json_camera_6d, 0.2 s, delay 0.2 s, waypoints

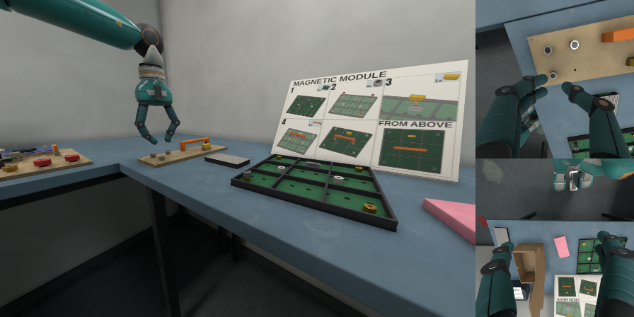R 232 -136 -47, 0 96 27, -84 -14 52, 126, tips 0 -75 146, 12 74 147, -12 74 147. L -221 -60 453, 0 96 27, 76 -18 62, 21, tips 0 20 146, 12 -19 147, -12 -19 147. Base. Head 33 16. Camera 941, 0 -96 -27
{"right": {"position": [0.232, -0.136, -0.047], "rotation": [-0.539, 0.228, -0.811, -0.843, -0.145, 0.519], "gripper": 0.126, "thumb": [0.000, -0.075, 0.146], "index": [0.012, 0.074, 0.147], "middle": [-0.012, 0.074, 0.147]}, "left": {"position": [-0.221, -0.060, 0.453], "rotation": [-0.645, -0.208, 0.736, 0.764, -0.177, 0.620], "gripper": 0.021, "thumb": [0.000, 0.020, 0.146], "index": [0.012, -0.019, 0.147], "middle": [-0.012, -0.019, 0.147]}, "base": [0.000, 0.000, 0.000], "head": [0.569, 0.273]}

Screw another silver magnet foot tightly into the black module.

{"right": {"position": [0.232, -0.136, -0.047], "rotation": [-0.539, 0.228, -0.811, -0.843, -0.145, 0.519], "gripper": 0.126, "thumb": [0.000, -0.075, 0.146], "index": [0.012, 0.074, 0.147], "middle": [-0.012, 0.074, 0.147]}, "left": {"position": [-0.221, -0.051, 0.455], "rotation": [-0.641, -0.210, 0.738, 0.768, -0.178, 0.616], "gripper": 0.022, "thumb": [0.000, 0.020, 0.146], "index": [0.012, -0.019, 0.146], "middle": [-0.012, -0.019, 0.147]}, "base": [0.000, 0.000, 0.000], "head": [0.566, 0.272]}
